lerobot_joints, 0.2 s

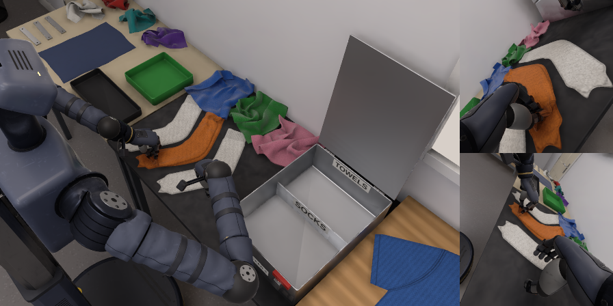R joints 43 52 -66 117 66 -53 -12, 423 -112 904, 0 0 -100, 36 93 0, 53, tips 15 13 124, 21 81 125, 4 81 125, -12 81 122, -27 82 109. L joints 34 56 -81 122 6 -53 66, 403 159 819, 5 -2 -100, -93 36 -5, 0, tips 14 -40 125, 20 -52 126, 2 -48 125, -13 -47 121, -28 -49 110. Torso joints 764. Base. Camera -26 -738 2062, 41 46 -79, 73 -68 -1
{"right_j1.pos": 43.4, "right_j2.pos": 51.8, "right_j3.pos": -65.8, "right_j4.pos": 117.4, "right_j5.pos": 66.0, "right_j6.pos": -53.1, "right_j7.pos": -11.5, "right_grip.pos": 55, "right_thumb_x.pos": 15.1, "right_thumb_y.pos": 13.0, "right_thumb_z.pos": 124.3, "right_index_x.pos": 21.3, "right_index_y.pos": 80.6, "right_index_z.pos": 125.1, "right_middle_x.pos": 4.2, "right_middle_y.pos": 80.6, "right_middle_z.pos": 124.9, "right_ring_x.pos": -12.4, "right_ring_y.pos": 80.6, "right_ring_z.pos": 121.8, "right_little_x.pos": -27.2, "right_little_y.pos": 82.4, "right_little_z.pos": 108.7, "left_j1.pos": 34.3, "left_j2.pos": 56.1, "left_j3.pos": -80.8, "left_j4.pos": 122.2, "left_j5.pos": 6.2, "left_j6.pos": -52.9, "left_j7.pos": 65.8, "left_grip.pos": 0, "left_thumb_x.pos": 14.1, "left_thumb_y.pos": -40.2, "left_thumb_z.pos": 125.1, "left_index_x.pos": 20.4, "left_index_y.pos": -52.0, "left_index_z.pos": 126.1, "left_middle_x.pos": 2.0, "left_middle_y.pos": -48.1, "left_middle_z.pos": 125.0, "left_ring_x.pos": -12.6, "left_ring_y.pos": -47.2, "left_ring_z.pos": 121.2, "left_little_x.pos": -27.6, "left_little_y.pos": -48.7, "left_little_z.pos": 109.6, "t1.pos": 763.6, "forward.pos": 0.0, "left.pos": 0.0, "turn_left.pos": 0.0}

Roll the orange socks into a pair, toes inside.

{"right_j1.pos": 43.4, "right_j2.pos": 51.7, "right_j3.pos": -65.8, "right_j4.pos": 117.3, "right_j5.pos": 66.0, "right_j6.pos": -53.2, "right_j7.pos": -11.5, "right_grip.pos": 55, "right_thumb_x.pos": 15.2, "right_thumb_y.pos": 13.1, "right_thumb_z.pos": 124.3, "right_index_x.pos": 21.3, "right_index_y.pos": 80.7, "right_index_z.pos": 125.1, "right_middle_x.pos": 4.3, "right_middle_y.pos": 79.9, "right_middle_z.pos": 124.9, "right_ring_x.pos": -12.4, "right_ring_y.pos": 81.0, "right_ring_z.pos": 121.1, "right_little_x.pos": -27.1, "right_little_y.pos": 81.8, "right_little_z.pos": 109.2, "left_j1.pos": 32.8, "left_j2.pos": 56.6, "left_j3.pos": -80.9, "left_j4.pos": 123.4, "left_j5.pos": 4.3, "left_j6.pos": -53.4, "left_j7.pos": 66.8, "left_grip.pos": 0, "left_thumb_x.pos": 18.7, "left_thumb_y.pos": -73.7, "left_thumb_z.pos": 108.6, "left_index_x.pos": 19.3, "left_index_y.pos": -31.7, "left_index_z.pos": 116.7, "left_middle_x.pos": 4.6, "left_middle_y.pos": -39.3, "left_middle_z.pos": 120.2, "left_ring_x.pos": -12.5, "left_ring_y.pos": -48.0, "left_ring_z.pos": 121.1, "left_little_x.pos": -27.1, "left_little_y.pos": -49.5, "left_little_z.pos": 109.4, "t1.pos": 763.4, "forward.pos": 0.0, "left.pos": 0.0, "turn_left.pos": 0.0}
